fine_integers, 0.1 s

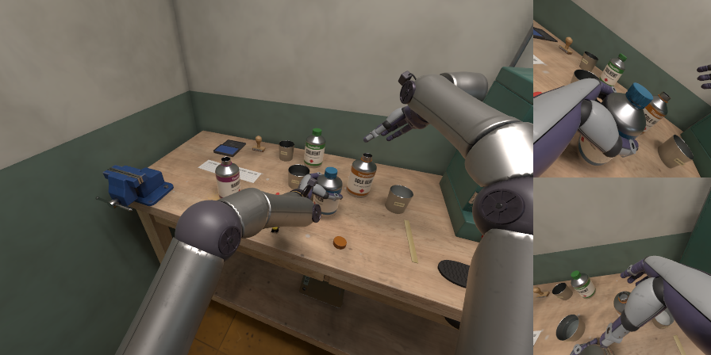R 691 -362 274, 39 51 -77, 70 -71 -12, 106, tips 17 -13 136, 28 115 137, 6 115 138, -18 116 134. L 657 -249 94, 17 -92 -35, -98 -18 0, 68, tips 17 -10 136, 26 -94 138, 6 -95 137, -16 -98 134. Camera 58 -4 580, 81 -4 -59, -4 -100 0
69066,-36220,27445,-24774,-9599,-8230,10560,1661,-1254,13559,2840,11494,13725,550,11515,13825,-1766,11621,13404,65684,-24868,9394,16229,-13467,11307,6801,1721,-1021,13643,2644,-9444,13791,550,-9501,13748,-1598,-9763,13356

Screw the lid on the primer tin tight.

70925,-38441,24808,-23303,-10315,-9595,10560,1657,-1237,13625,2879,11493,13662,550,11536,13822,-1720,11622,13408,65706,-24827,9430,16248,-13471,11303,5282,1921,-4421,13143,2744,-7844,13791,450,-8296,13551,-1695,-9127,13348
